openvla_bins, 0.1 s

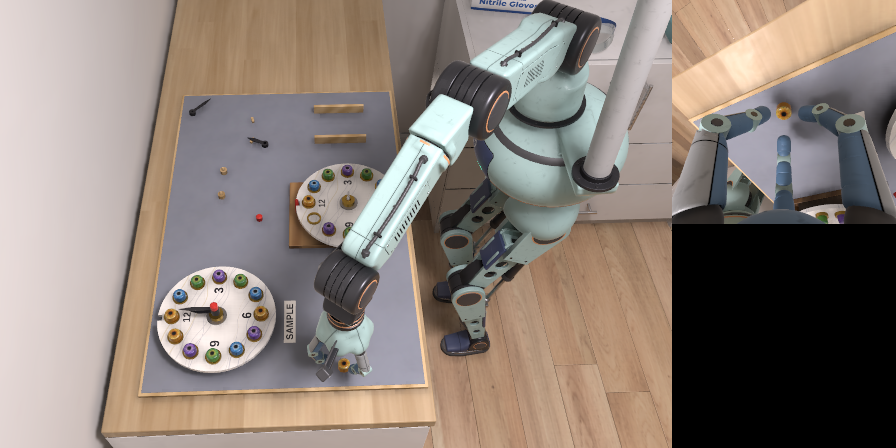R 14 235 1157, -1 60 80, -62 -63 47, 38, tips 0 -26 146, 24 14 146, -24 14 146. Base. Camera 1126, 0 -59 -81

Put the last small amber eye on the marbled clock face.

128 131 133 128 128 128 57 128 129 128 127 127 128 129 127 128 128 128 128
